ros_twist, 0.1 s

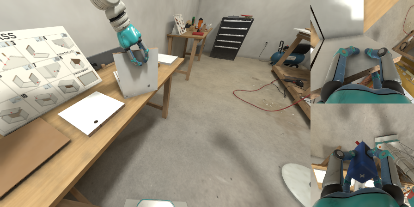R 474 -472 353, 1 0 -100, -58 81 0, 34, tips 0 -23 122, 24 0 122, 0 25 122, -24 0 122. L 600 76 165, 20 -37 -91, 93 -24 30, 19, tips 0 17 122, 18 0 122, 0 -16 122, -16 0 122. Base. Head 2 42. Camera 161 3 323, 74 3 -67, 3 -100 0

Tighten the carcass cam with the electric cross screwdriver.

right_twist: {linear: {x: 0.000, y: 0.000, z: 0.000}, angular: {x: 0.00, y: 0.00, z: 0.00}}
right_gripper: {position: 0.020}
right_thumb: {thumb_x: 0.000, thumb_y: 0.000, thumb_z: 0.000}
right_index: {index_x: 0.000, index_y: 0.000, index_z: 0.000}
right_middle: {middle_x: 0.000, middle_y: 0.000, middle_z: 0.000}
right_ring: {ring_x: 0.000, ring_y: 0.000, ring_z: 0.000}
left_twist: {linear: {x: 0.002, y: 0.004, z: -0.029}, angular: {x: 0.00, y: 0.00, z: 0.00}}
left_gripper: {position: 0.004}
left_thumb: {thumb_x: 0.000, thumb_y: 0.015, thumb_z: 0.025}
left_index: {index_x: 0.010, index_y: 0.000, index_z: 0.035}
left_middle: {middle_x: 0.000, middle_y: -0.015, middle_z: 0.040}
left_ring: {ring_x: -0.015, ring_y: 0.000, ring_z: 0.035}
cmd_vel: {linear: {x: 0.000, y: 0.000}, angular: {z: 0.00}}
head: {pan: 0.00, tilt: 0.00}
